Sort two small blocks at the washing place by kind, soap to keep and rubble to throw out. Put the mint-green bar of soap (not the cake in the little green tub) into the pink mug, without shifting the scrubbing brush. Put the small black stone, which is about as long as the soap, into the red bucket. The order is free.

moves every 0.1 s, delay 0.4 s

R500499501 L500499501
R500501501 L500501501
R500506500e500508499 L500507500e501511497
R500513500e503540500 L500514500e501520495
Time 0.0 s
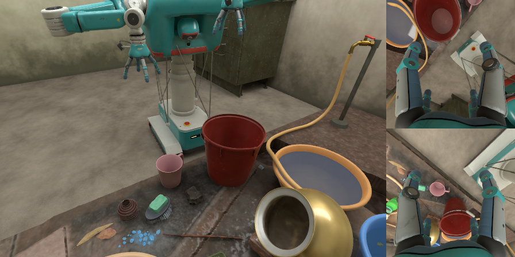C534 R446576465500600501589500545126t500427623i572500623m500572623r428500623e374525466 L539535484499600500411500455126t500573623i573500623m500427623r427500623e599497521

R499521500501500501500e506564503 L500520500501500500500e502527493
R498530501503500501500e505554503 L500523500e503528493
R499535502504500502500e503537500 L500526501e503530493
R499532502503500502500e502528498 L500523500e503528493
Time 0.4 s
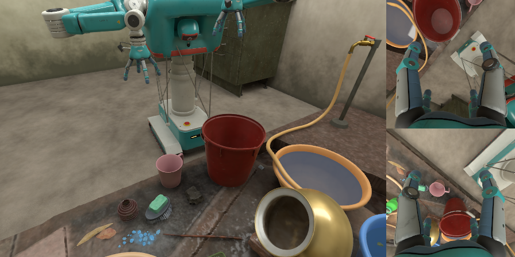C534 R446579465499600501589500545126t500427623i572500623m500572623r428500623e374527466 L539538484499600500411500455126t500573623i573500623m500427623r427500623e599499521

R499527501503500502500e502525497 L499519500e502525493
R499524502503500501500e502523497 L499516501500500500500e502523494
R500525502503500501500e502523497 L500517501e503523494
R499525502503500502500e502523497 L500518501e503524494
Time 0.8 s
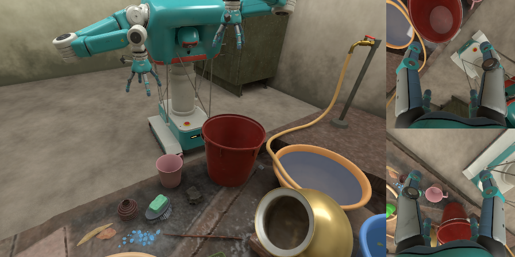C534 R446595466497600506589500545126t500427623i572500623m500572623r428500623e376552466 L539550483499600501411500455126t500573623i573500623m500427623r427500623e601514517

R499523502503500502500e502522497 L500517501e502522494
R499523502503500501500e501521497 L500516500e502521494
R499525503503500501500e501523497 L500517500e502523493
R499527503503500502500e501525497 L499518501e502525492
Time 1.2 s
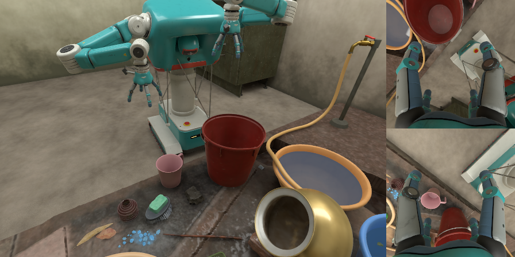C534 R446605466495599511589500545126t500427623i572500623m500572623r428500623e377560465 L539558483499600501411500455126t500573623i573500623m500427623r427500623e601522515

R499526503503500502500e502524497 L499517501e502524492
R499523503503500501500e501522497 L499514501499500500500e501522493
R499517502503500501500e500519496 L500510502e501519492
R499508501e500511497 Le500511495
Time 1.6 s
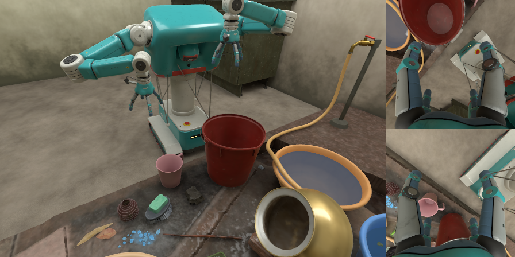C534 R445616467492599515589500545126t500427623i572500623m500572623r428500623e377570464 L539566483499600501411500455126t500573623i573500623m500427623r427500623e602532512

L500498501
L499497501
hold
hold
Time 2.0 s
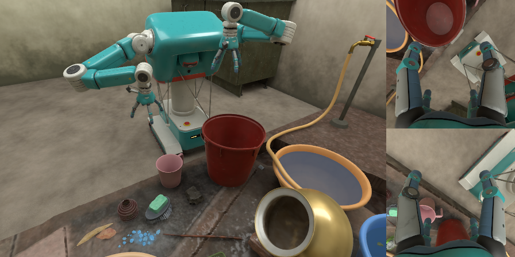C534 R445626468490598520589500545126t500427623i572500623m500572623r428500623e378580463 L539572484499600500411499455126t500573623i573500623m500427623r427500623e603542509

hold
Ri503500499r497500499
Ri510500495r490500495
Ri517500491r483500491
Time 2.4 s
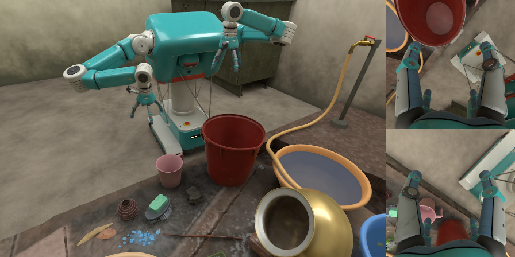C534 R445626468490598520589500545126t500427623i572500623m500572623r428500623e378580462 L539572484499600500411499454126t500573623i573500623m500427623r427500623e603542508

Ri513500492r487500492
Ri511500492r489500492
Ri508500493r492500493
Ri508500494r492500494
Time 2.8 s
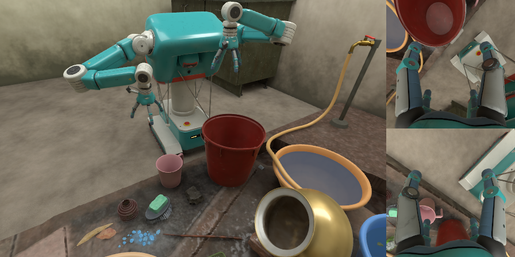C534 R445626468490598520589500545126t500427623i581500619m500572623r419500619e378580462 L539572484499600500411499455126t500573623i573500623m500427623r427500623e603542508

hold
hold
R500499500
R503500499501501500500
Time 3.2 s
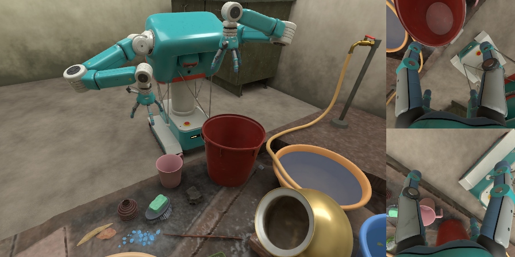C534 R445626468490598520589500545126t500427623i592500612m500572623r408500612e378580462 L539572484499600500411499455126t500573623i573500623m500427623r427500623e603542508

R506503496501503499500e504500496
R510505493502505499500e506498492
R513507491503506499500e509499490
R517510488504507498500e511499488
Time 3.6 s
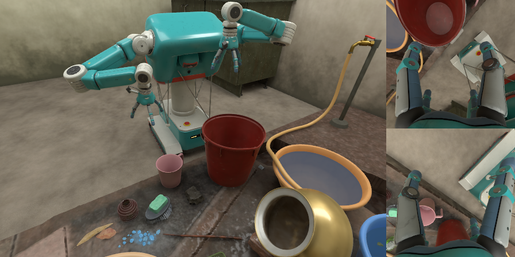C534 R445626468490598520589500545126t500427623i596500609m500572623r404500609e378580462 L539572484499600500411499455126t500573623i573500623m500427623r427500623e603542508

R519512484504509498500e514497486
R520513481504510499500e516496484
R521514478503512500500e518495483
R521516474502513501500e521493481
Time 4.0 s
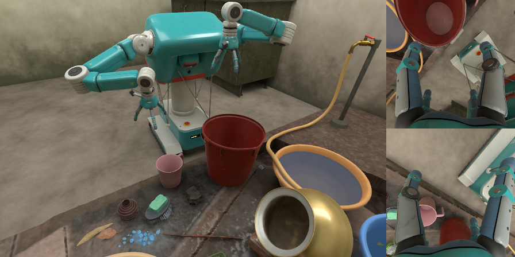C534 R450629465493597525592497538126t500427623i596500609m500572623r404500609e381580459 L539572484499600500411499455126t500573623i573500623m500427623r427500623e603542508

R520517470501514501500e520490481
R518517465499516501500e520487482
R515516460497517502500e522485482
R511514456495517503500e521483483
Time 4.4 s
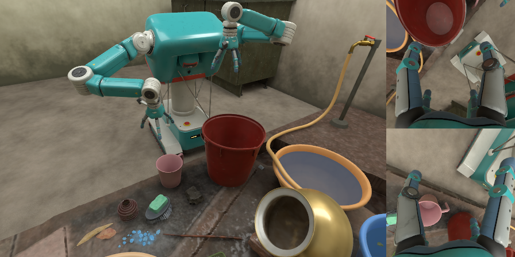C534 R459636456498595530597495522126t500427623i596500609m500572623r404500609e388579452 L539572484499600500411499455126t500573623i573500623m500427623r427500623e603542508

R506511452494517503500e520482485
R502507448492517502500e518480487
R499503445489516502500e518479488
R495499445488516502500e516479490
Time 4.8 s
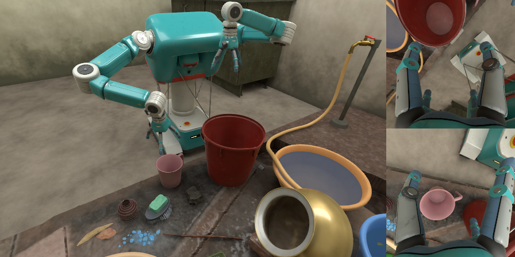C534 R468645437502596527600499495126t500427623i596500609m500572623r404500609e400571443 L539572484499600500411499455126t500573623i573500623m500427623r427500623e603542508

R492494446488515502500e514479492
R490490448488513502500e514480493
R489487452488512501500e511482495
R489485459489510501500e508484497
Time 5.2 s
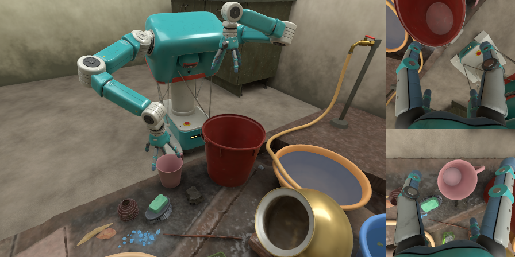C534 R468647413504599512595500470126t500427623i596500609m500572623r404500609e408562438 L539572484499600500411499455126t500573623i573500623m500427623r427500623e603542508

R490486467491508501500e507488497
R492488475493506500500e505491498
R494491484495503500500e503494499
R497494493 L500498501499500499500
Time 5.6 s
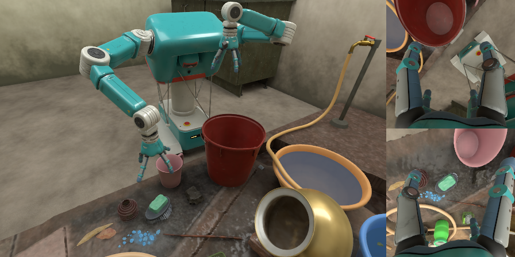C534 R464643393503600496589495455126t500427623i596500609m500572623r404500609e412556436 L539572484499600500411499455126t500573623i573500623m500427623r427500623e603542508

hold
R500499500500501500500 L500499500500500500500
hold
hold
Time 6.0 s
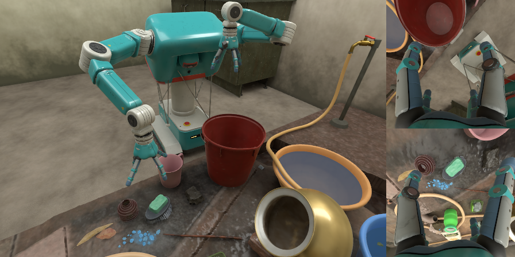C534 R462639383502599487586491449126t500427623i596500609m500572623r404500609e414551435 L539572484500600500411500455126t500573623i573500623m500427623r427500623e603542508

R500498501 L499498501
hold
R500497501
R500496501
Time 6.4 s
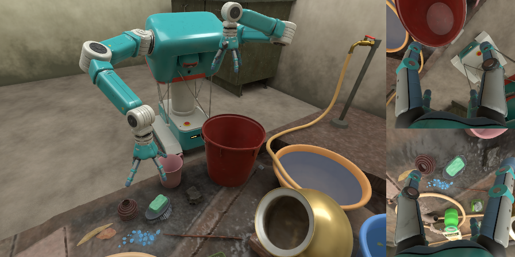C534 R462639383502599487585491449126t500427623i596500609m500572623r404500609e414551435 L539572484500600500411500455126t500573623i573500623m500427623r427500623e603542508

hold
hold
hold
R499510501t500507500m500494500
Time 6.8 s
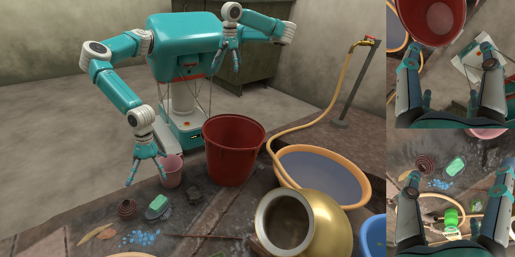C534 R462639383502599487585491449126t500427623i596500609m500572623r404500609e414551435 L539572484500600500411500454126t500573623i573500623m500427623r427500623e603542508

R499522500500501500500t500512500m500488500
R499533499500502500500t500511500m500489500
R500539499t500509499m500490499
R500544500500501500500t500506500m500490500
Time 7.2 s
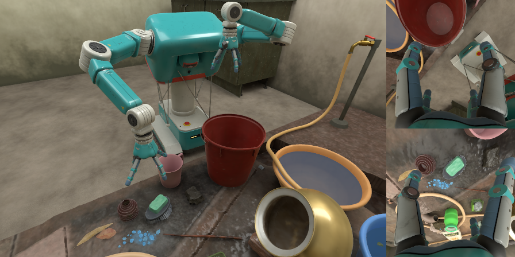C534 R462639383502599487585491449126t500428623i596500609m500572623r404500609e414551435 L539572484500600500411500455126t500573623i573500623m500427623r427500623e603542508

R500544500499501500500t500505500m500489500e518529500
R500543500499501500500t500505500m500488500e519529501
R499540500t500506500m500489500
R499533501t500508500m500496500
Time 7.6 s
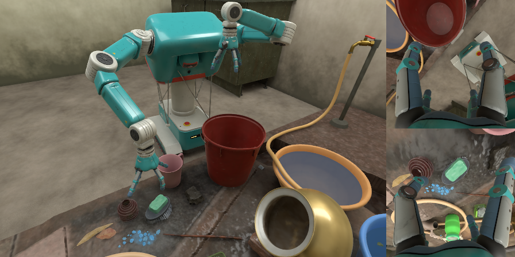C534 R461657383502599487584492447100t500443623i596500609m500556623r404500609e420563434 L539572484500600500411500455126t500573623i573500623m500427623r427500623e603542508

R500520500t500508500m500496500 L500498501
R500509500t500508500
R500503501t500504500i499500501m500486498r501500501
Rt500501500i500500499m500499500r500500499
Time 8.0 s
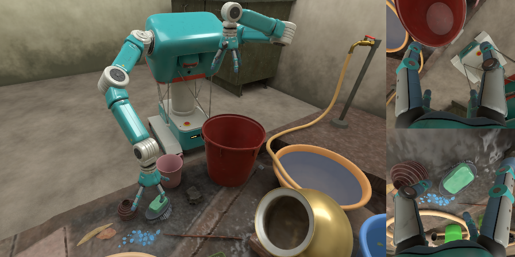C534 R461675383501599487584491446081t500450623i596500609m500545623r404500609e427576436 L539572484500600500411500455126t500573623i573500623m500427623r427500623e603542508

R500498500t500501500
R500499500
R500504500i502500498r498500498
R501511500i502500498r498500498
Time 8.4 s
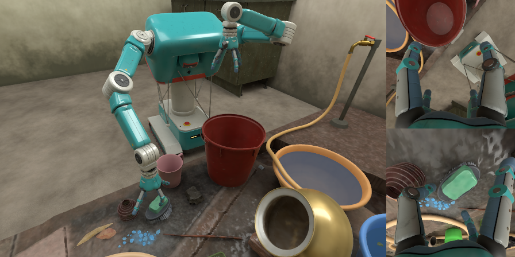C534 R461678383502599486584491446068t500457623i596500609m500538623r404500609e428579437 L539572484500600500411500455126t500573623i573500623m500427623r427500623e603542508

R501515500501501500500i502500498r498500498
R500515500
R500514500i502500498r498500498
R500512500i502500498r498500498
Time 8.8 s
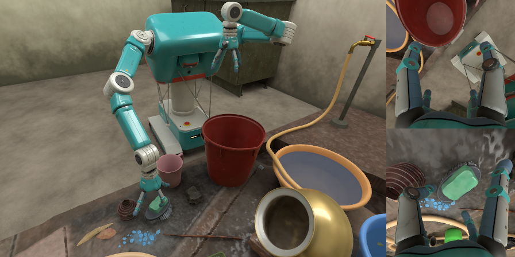C534 R461680383502599486584491446071t500457623i593500611m500542623r407500611e429580437 L539572484500600500411500455126t500573623i573500623m500427623r427500623e603542508

R500506500i502500498r496500496
Ri502500498
R500498500
hold
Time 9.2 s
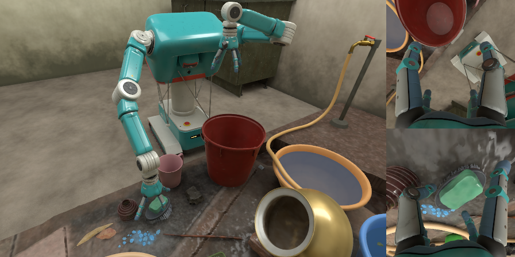C534 R462687382501599487583492446071t500457623i592500612m500542623r408500612e434587440 L539572484500600500411500455126t500573623i573500623m500427623r427500623e603542508

hold
hold
Rt500505500i506500495m500495500
hold
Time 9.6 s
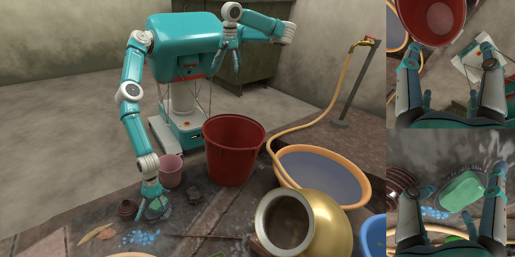C534 R462688382501599487583492446071t500457623i590500614m500542623r408500612e436590441 L539572484500600500411500455126t500573623i573500623m500427623r427500623e603542508

Rt500505500m500495500
Rt500505500i503500497m500495500
Rt500505500m500495500
Rt500506500m500494500
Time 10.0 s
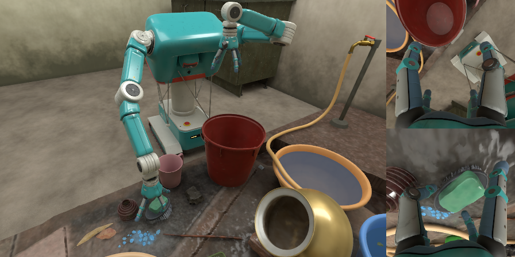C534 R462688382501599487583492446065t500461623i593500611m500539623r408500612e436590441 L539572484500600500411500455126t500573623i573500623m500427623r427500623e603542508

Rt500506500m500494500
Rt500506500m500494500
Rt500506500m500494500
Rt500502499m500496499
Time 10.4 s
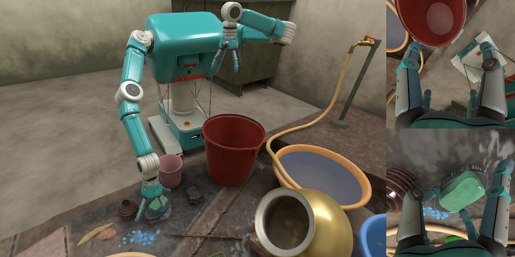C534 R462688382501599487583492446053t500467623i594500611m500533623r408500612e436590441 L539572484500600500411500455126t500573623i573500623m500427623r427500623e603542508

Rt500505498i502500498m500491497r497500498
Rt500509497i499500501m500486495r501500500
Rt500510497i496500503m500486495r504500503
Ri495500504m500486495r505500504
Ri495500504r505500504
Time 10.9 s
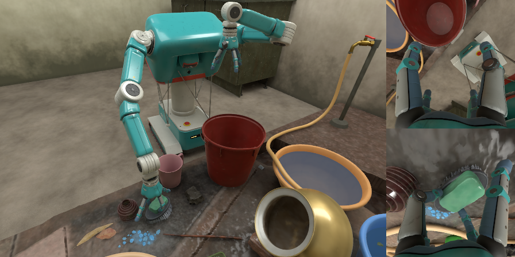C534 R462688382501599487583492446046t500471624i593500611m500531624r408500612e436590441 L539572484500600500411500455126t500573623i573500623m500427623r427500623e603542508

Ri495500503r506500504
Ri497500502
R501494501i498500501r504500503
R502486502i496500502r505500503
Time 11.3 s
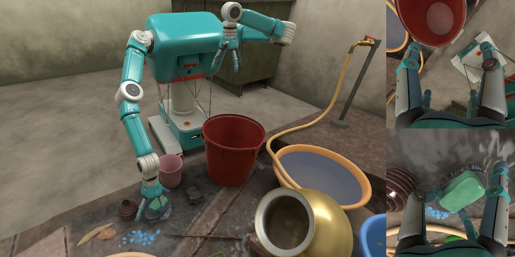C534 R462688382501599487583492446045t500471623i589500615m500529623r411500614e436590441 L539572484500600500411500455126t500573623i573500623m500427623r427500623e603542508

R502479503499499500500
R503477506i496500502r501500500
R504476507i496500502m500487496r501500500e487474492
R505476509i496500502r502500501e490474493
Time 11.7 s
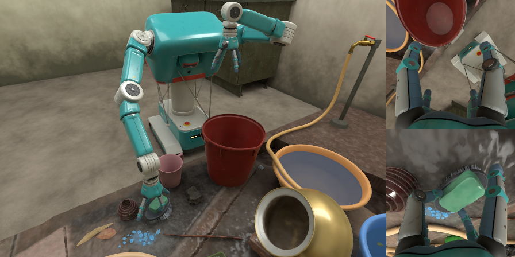C534 R462688383501599487583492446044t500471623i585500617m500529623r416500618e435589440 L539572484500600500411500455126t500573623i573500623m500427623r427500623e603542508

R505472510500501499500
R505466511501503499500t500510497i497500501r503500502
R504459510502506500500i497500501m500488496r502500501
R503456510502508500500t500505498m500493498r501500500
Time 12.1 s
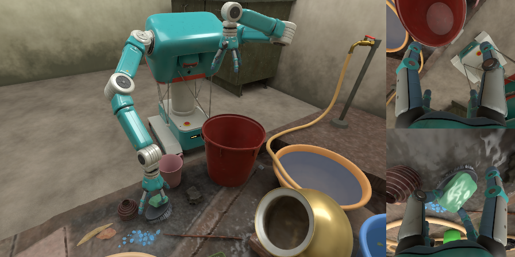C534 R463679385501599486584491446043t500472623i580500620m500529623r419500620e429579436 L539572484500600500411500455126t500573623i573500623m500427623r427500623e603542508

R502456513502509500500t500498503i520500487m500504504r482500487e486468499
R502469513502506500500t500499503m500503504r481500487e491477500
R501487507t500500502m500502503
R500498502t500504500m500497501
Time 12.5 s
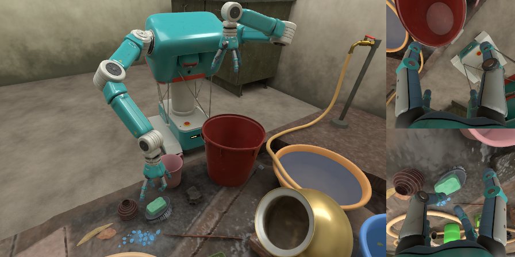C534 R465665389501599487581492442023t500481621i576500622m500517619r422500621e423566434 L539572484500600500411500455126t500573623i573500623m500427623r427500623e603542508

Rt500505500m500496500
Rm500496500
Rt500504500m500495500
Rt500504500
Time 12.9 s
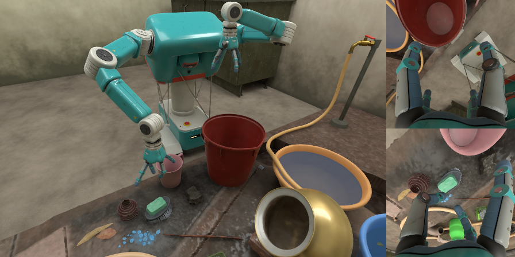C534 R466653393500599490576493435024t500481623i594500610m500518623r405500610e418557434 L539572484500600500411500455126t500573623i573500623m500427623r427500623e603542508

Rt500504500m500495500
Rt500504500m500495500
Rt500504500m500495500
Rt500504500m500495500
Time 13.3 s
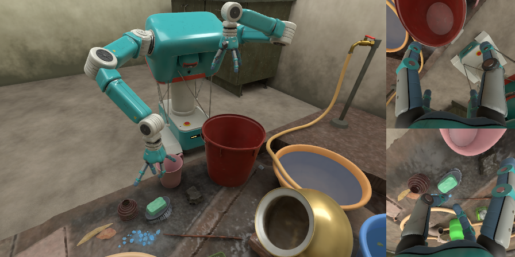C534 R466653393500599490576493435015t500486623i596500609m500514623r404500609e418557434 L539572484500600500411500455126t500573623i573500623m500427623r427500623e603542508

hold
R500503499501501500500t500490500m500511500
R501510496502503499500t500480500m500520500
R501516495504504498500t500475500m500527500
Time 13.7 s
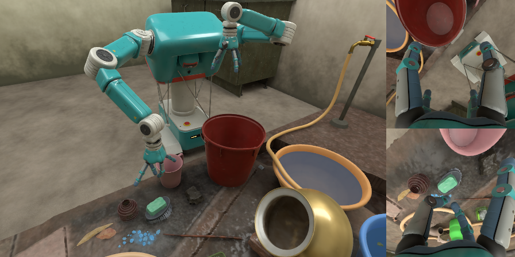C534 R466653393500599490576493435003t500492623i596500609m500508623r404500609e418557434 L539572484500600500411500455126t500573623i573500623m500427623r427500623e603542508

R501518494504504498500t500474500m500528500
R501519494504505499500
R501519494505505499500
R501519495504504499500
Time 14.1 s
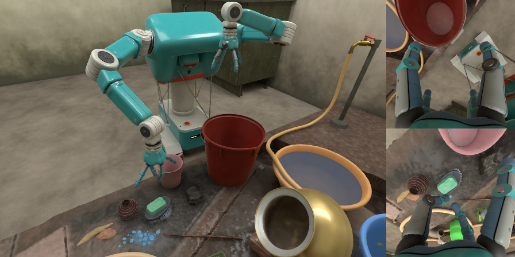C534 R466656392501600492574494433026t500479623i596500609m500518623r404500609e421561434 L539572484500600500411500455126t500573623i573500623m500427623r427500623e603542508

R501519496502503499500
R501519497
R500520498
R500519499
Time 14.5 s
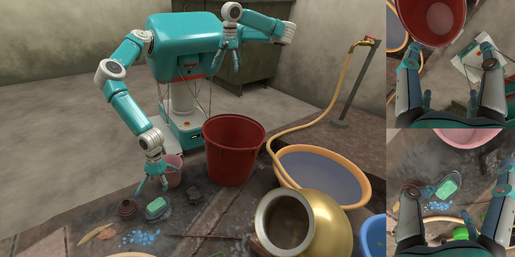C534 R467665390502600499569498428070t500458623i596500609m500541623r404500609e427570434 L539572484500600500411500455126t500573623i573500623m500427623r427500623e603542508

R500517500
R500511500
hold
hold
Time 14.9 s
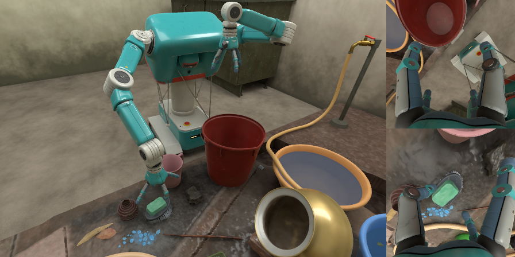C534 R467674389503600501568498426071t500458623i596500609m500542623r404500609e432579436 L539572484500600500411500455126t500573623i573500623m500427623r427500623e603542508

hold
hold
hold
hold
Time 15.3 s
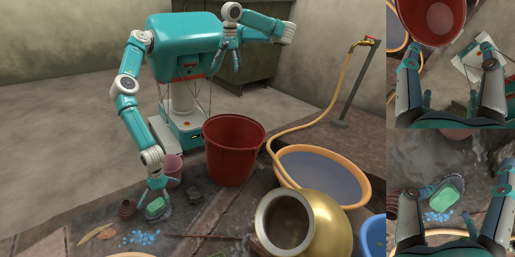C534 R467679389503600500568498426071t500458623i596500609m500542623r404500609e434582437 L539572484500600500411500455126t500573623i573500623m500427623r427500623e603542508

hold
R500505500
R500511500500499500500
R500515501
R500514500500499500500
R500514500
R500512500
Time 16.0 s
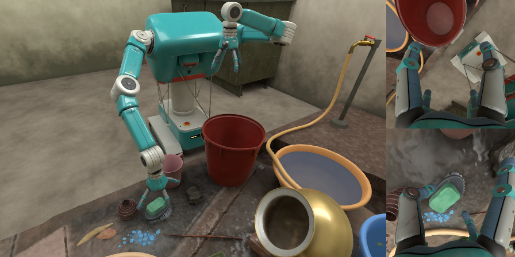C534 R467681388503600500568498427071t500458623i596500609m500542623r404500609e436585439 L539572484500600500411500455126t500573623i573500623m500427623r427500623e603542508

R500507501500500500500
hold
hold
hold
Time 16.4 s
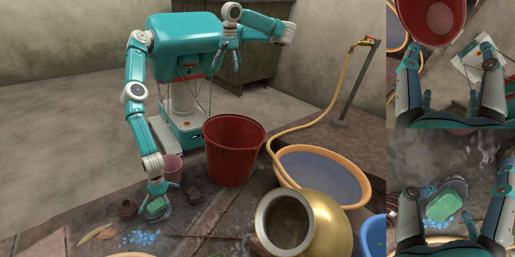C534 R467687388503600501569498427071t500458623i596500609m500542623r404500609e441591442 L539572484500600500411500455126t500573623i573500623m500427623r427500623e603542508

Rt500505500m500495500
hold
Rt500505500m500495500
Rt500505500m500495500
Rt500505500m500495500
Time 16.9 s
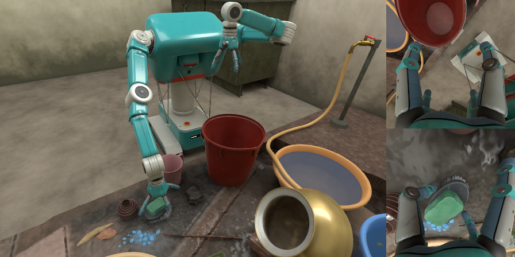C534 R467689388503600501569499427069t500459623i596500609m500542623r404500609e445594444 L539572484500600500411500455126t500573623i573500623m500427623r427500623e603542508

Rt500505500m500494500
Rt500505500m500494500
Rt500505500m500494500
Rt500505500m500494500
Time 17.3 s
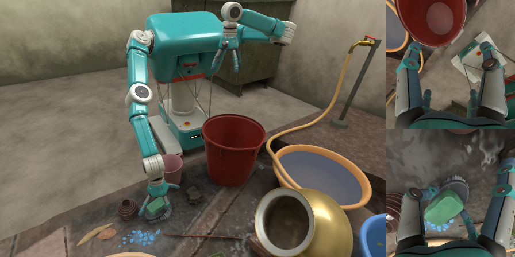C534 R467689388503600501569499427058t500465623i596500609m500536623r404500609e445593444 L539572484500600500411500455126t500573623i573500623m500427623r427500623e603542508

Rt500501499m500497499
Rt500505498i499500501m500492497r501500501
Rt500508497i496500504m500487495r505500504
Rt500510497i495500504m500486495
